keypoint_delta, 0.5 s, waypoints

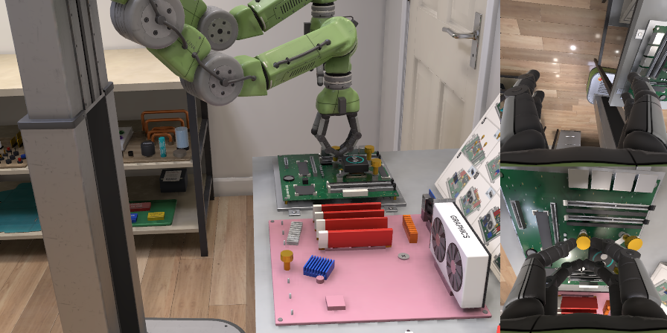R 176 521 1247, 1 100 -1, 100 -1 8, 17, tips 18 -16 146, 18 16 146, -18 5 143, -18 -8 143. L 174 420 1534, 0 100 0, 6 0 -100, 126, tips 18 74 147, 18 -74 147, -18 -74 147, -18 74 147. Base. Camera 588, -2 41 91, 100 4 0

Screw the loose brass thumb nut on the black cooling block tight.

R500500500494499499506500500t500497500i500504500m500504500r500496500 L500500500500500500500500500 B500500500
